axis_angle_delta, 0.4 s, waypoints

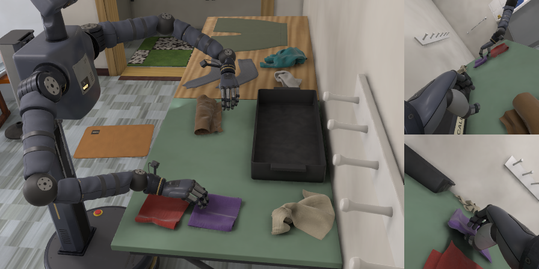R 573 -286 29, 59 0 -81, 81 0 59, 18, tips 15 31 124, 21 63 125, 4 64 125, -12 64 122, -28 66 109. L 607 181 133, 2 -38 -93, -16 91 -37, 34, tips 15 -23 125, 21 -72 126, 4 -72 126, -13 -72 122, -27 -74 109. Base. Camera 801 -1345 1019, -16 82 -55, 99 15 -6

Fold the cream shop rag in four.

right position: -3.3 0.0 3.2; rotation: -0.41 0.91 -0.05 1.0; gripper: 3.0; thumb: 0.0 -0.6 0.0; index: 0.0 0.7 0.0; middle: 0.0 0.6 0.0; ring: 0.0 0.7 0.0; little: 0.0 0.7 0.0
left position: 0.0 0.0 0.0; gripper: 3.4; thumb: 0.0 0.0 0.0; index: 0.0 0.0 0.0; middle: 0.0 0.1 0.0; ring: 0.0 0.1 0.0; little: 0.0 0.1 0.0
base: 0.0 0.0 0.0
